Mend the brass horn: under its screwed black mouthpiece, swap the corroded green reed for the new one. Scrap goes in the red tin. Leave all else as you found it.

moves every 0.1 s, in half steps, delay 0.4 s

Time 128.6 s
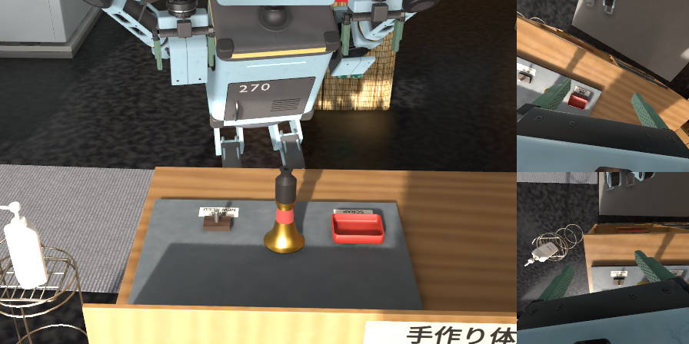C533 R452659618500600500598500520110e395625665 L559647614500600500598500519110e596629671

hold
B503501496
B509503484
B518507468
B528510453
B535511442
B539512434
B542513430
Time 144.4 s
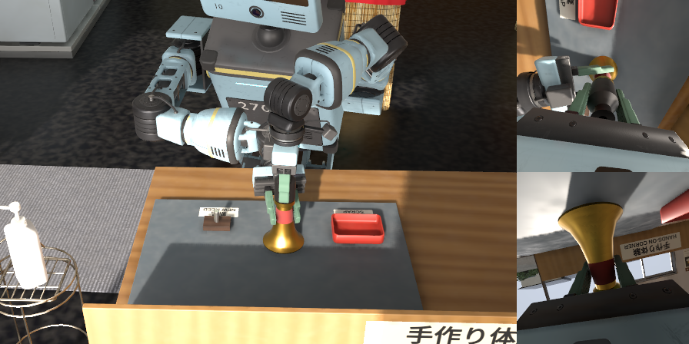C533 R510707531511534407599500512040e432689610 L509694537500600500498500400043e560635595

L498502499500500500510
hold
L500500500500504500500
L500500500502536501500e522518484
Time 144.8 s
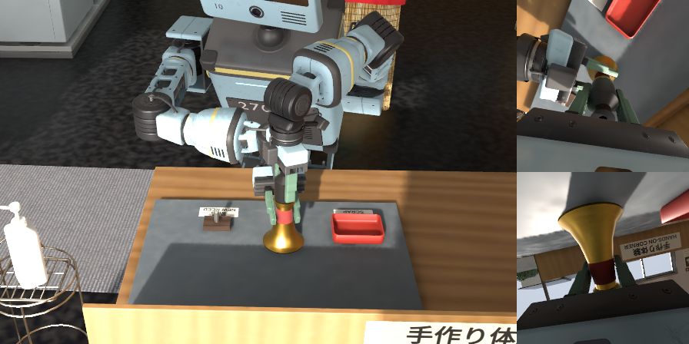C533 R510707531512534407599500512040e432689610 L509694536500600500533500406043e559634596

L499502502502580501500e544546463
L501502498500606500500e547564455
L502500497500612500500
L501498498499612502500
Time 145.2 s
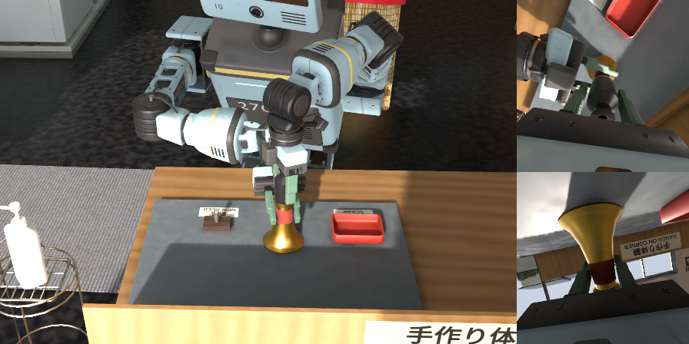C533 R510707531511534407599500512040e432689610 L509694536500600500533500405053e558634596

L500500500499614502500
L500500500500614500500
L498502499500612500500
L498500499500612500500
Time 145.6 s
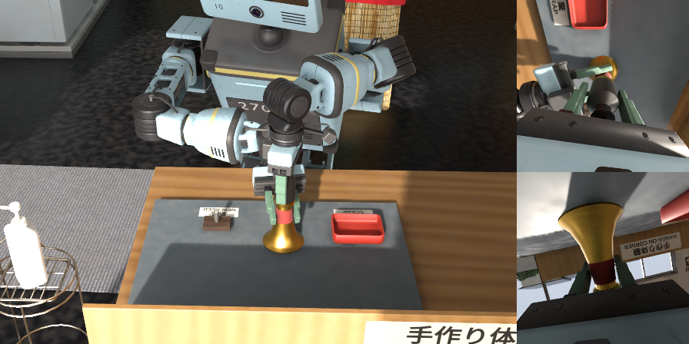C533 R510707531511534407599500512040e432689610 L509694536500600500464500407053e566644588

L500502500500614500500
L500500500500614500500
L500500500500614500500
L500500500500614500500
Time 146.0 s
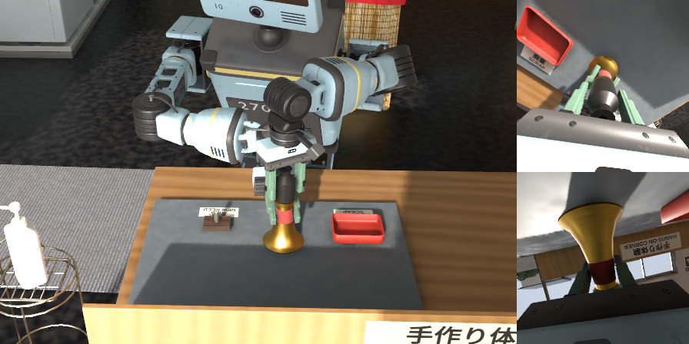C533 R510707531511534407599500512040e432689610 L509694536500600500406500465053e568647586

L500502500502612501500e502508497
L500502500502612501500e500500500
L500500500500610500500
L498500499500610500500
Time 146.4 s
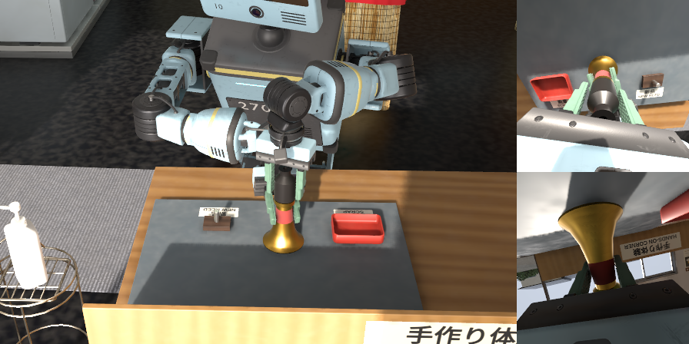C533 R510707531511534407599500512040e432689610 L509694536500600500412500548053e569651585

L500500497500612500500
L500500500502612501500
L500500500500612500500e503504500
L501500498499614502500
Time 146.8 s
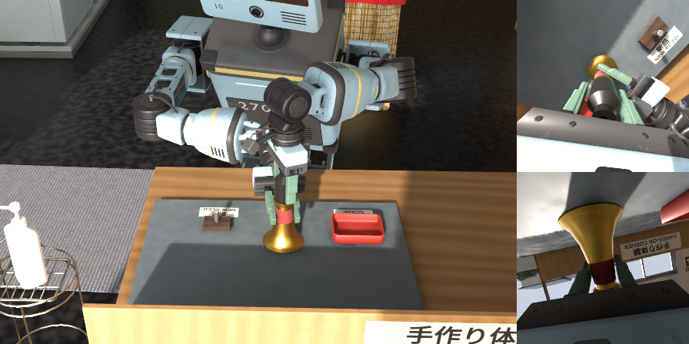C533 R510707531511534407599500512040e432689610 L509694537500600500477500597053e569652584

L500500500500614500479
L501502498500584500500
L498502499500538500500
hold
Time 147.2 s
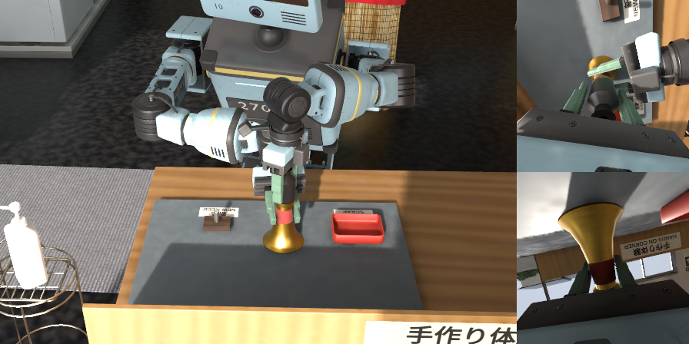C533 R510707531511534407599500512040e432689610 L509694536500600500557500583053e569654583

hold
L500502500502470501500
L500502500500422500500
L500500500500390500500
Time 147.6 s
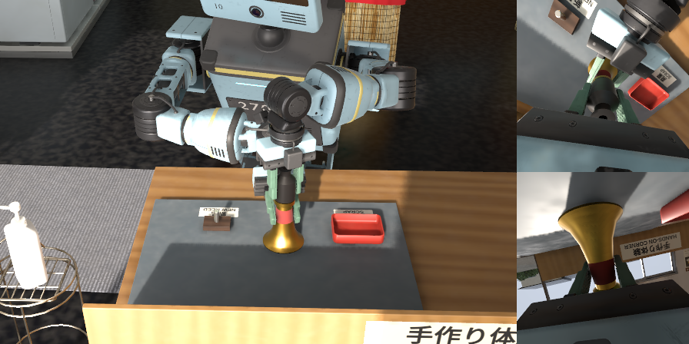C533 R510707531511534407599500512040e432689610 L509694536500600500593500537043e569656583

L498500499500380500500e498486506
L498500499500380500500
L500502500500380500500
R501504498 L500502500500380500500
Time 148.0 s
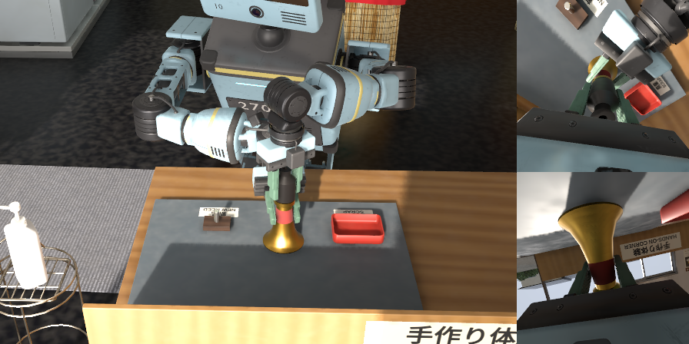C533 R510707531511534407599500512040e432689610 L509694537500600500580500560043e569655583

L500500497500382500500e495484506
L498500499500380500500
L498502499500380500500
L500502500500380500500
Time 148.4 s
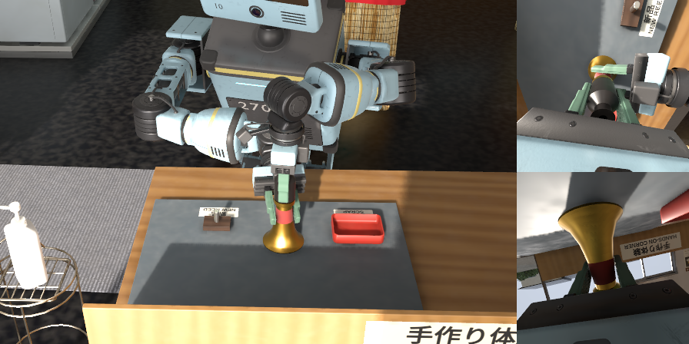C533 R510707531511534407599500512040e432689610 L509694537500600500503500600043e569653584

L501500498500380500500
L501500498500380500500e495484506
L500502497501380498500
L501502498501380498500
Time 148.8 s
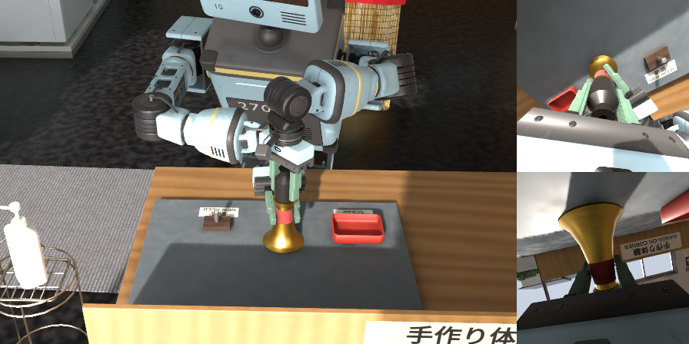C533 R510707531511534407599500512040e432689610 L509694537500600500424500565043e569650585

L501502498500380500500
L501502498500380500500e493480510
Re500494500 L501502498501380498500
L501502498501380498500
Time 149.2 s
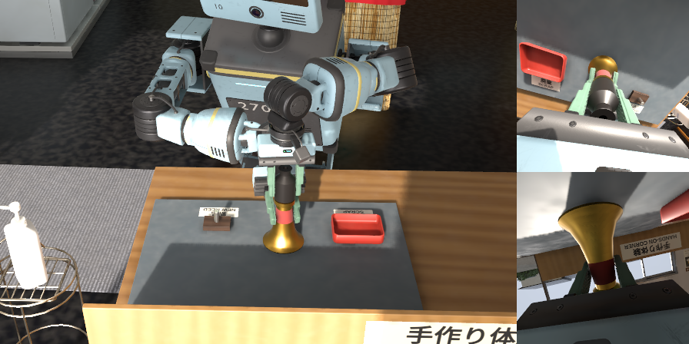C533 R510707531511534407599500512040e432689610 L509694537500600500402500481043e568647586

L501502498501380498500
L501502498501382498500
L500502500500382500500
L500502500500410500500
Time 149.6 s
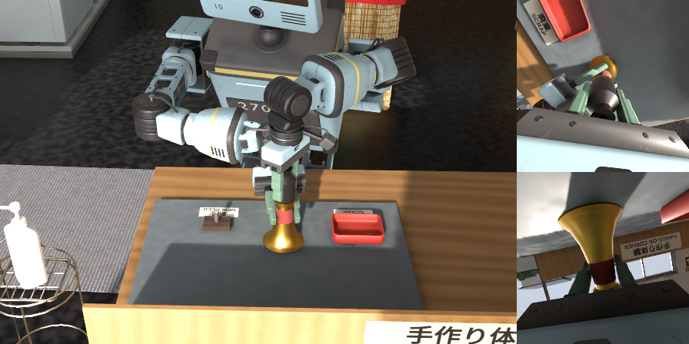C533 R510707531511534407599500512040e432689610 L509694536500600500453500412043e566643588

L500502500503458500500
hold
hold
L500502500500502500510
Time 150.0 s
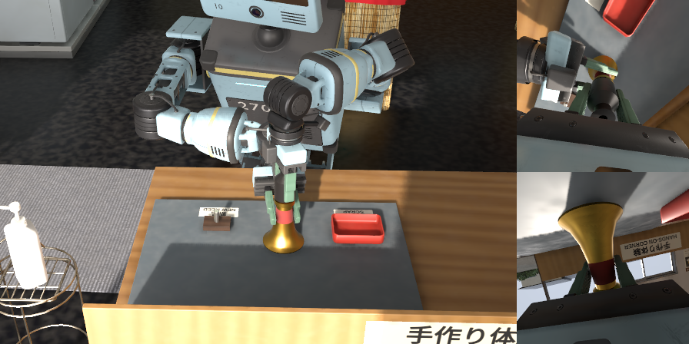C533 R510707531511534407599500512040e432688610 L509694536500600499539500408043e565640590

hold
hold
L501500498
L501500498502510501500
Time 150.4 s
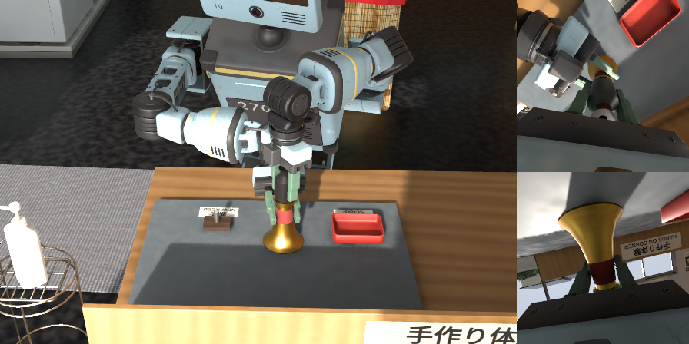C533 R510707531511534407599500512040e432688610 L509694536500600500556500417043e564640591

L500500500502550501500e509516489
L500500500500590500500
L501500498500608500500
L500500500500612500500
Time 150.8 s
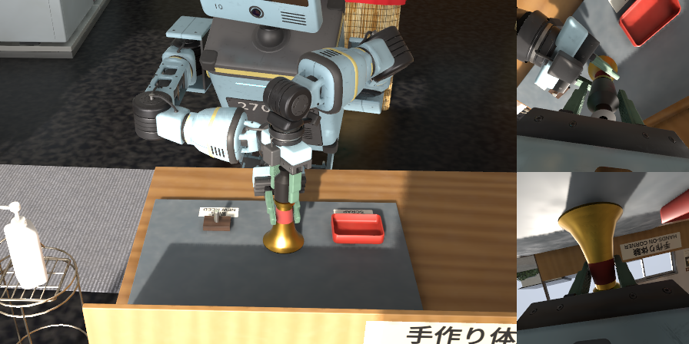C533 R510707531511534407599500512040e432688610 L509694536500600499555499417053e564640591

L498500499500612500500
L498502499500612500500
L500502500500612500500
L501500498500612500500
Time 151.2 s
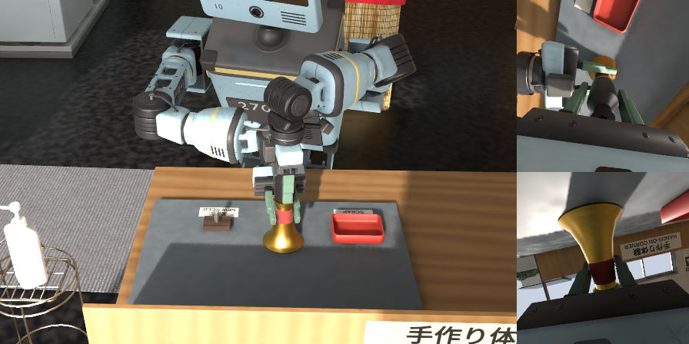C533 R510707531511534407599500512040e432688610 L509694537500600500503500400053e566643589

L501500498499612502500
L500502500500612500500e504510495
L500500500500610500500
L498500499502610501500
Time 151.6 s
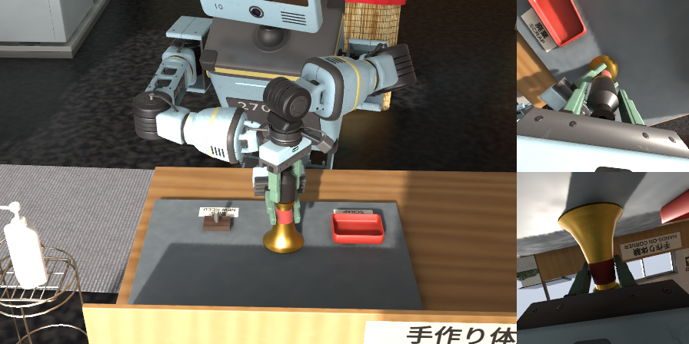C533 R510707531511534407599500512040e432688610 L509694537500600500427500431053e567647587

L501502498502612501500
L500502500500612500500e501504498
L500500500500610500500
L498498499499608502500
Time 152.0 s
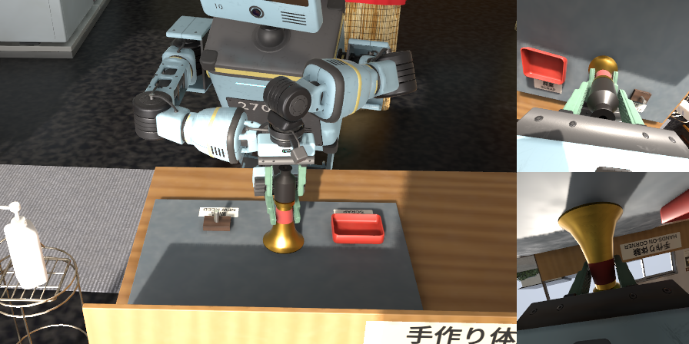C533 R510707531511534407599500512040e432688610 L509694537500600500400500508053e568649585

L501502498500608500500e501504498
L501502498500610500500
L498500499500610500500
L500500500502610501500
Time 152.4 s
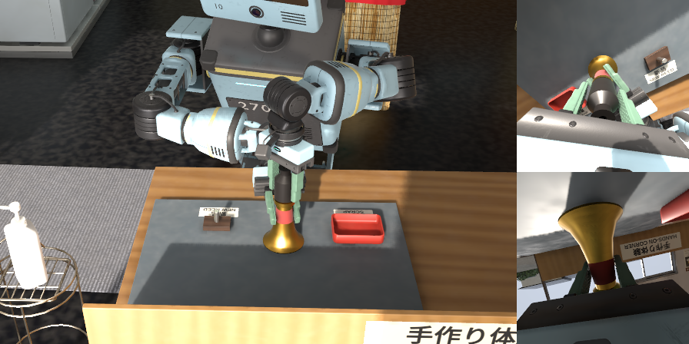C533 R510707531511534407599500512040e432688610 L509693537500600500439500579053e568651584

L500500500502612501500
L501500498500604500479
L501502498500564500500
L500502500500524500500
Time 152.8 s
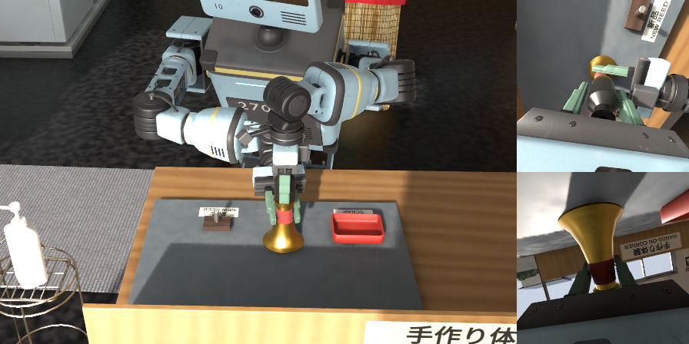C533 R510707531511534407599500512040e432688610 L509694536500600500516500599053e569653584

hold
L500502500500492500500
L500502500500450500500e500492503
L500502500500404500500
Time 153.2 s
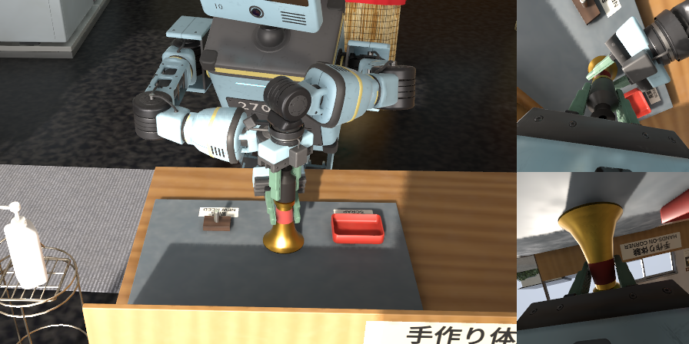C533 R510707531511534407599500512040e432688610 L509694536500600500575500566043e569656583

L500502500500384500500
L500502500500382500500
L500502500500380500500e498484506
L500502500500380500500
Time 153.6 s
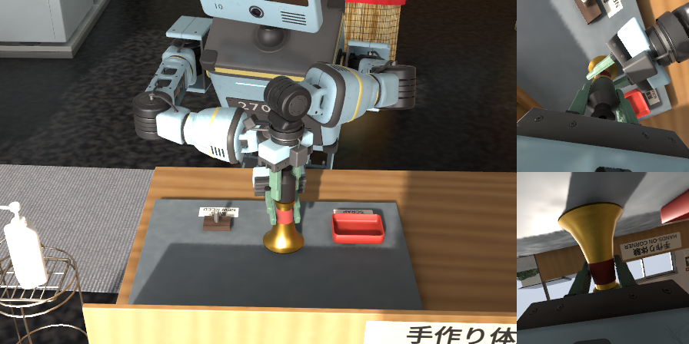C533 R510707531511534407599500512040e432688610 L509693537500600500566500575042e569655583

L500502500500380500500
L500502500501380498500
L500502500501380498500
L500502500500380500500e497482508
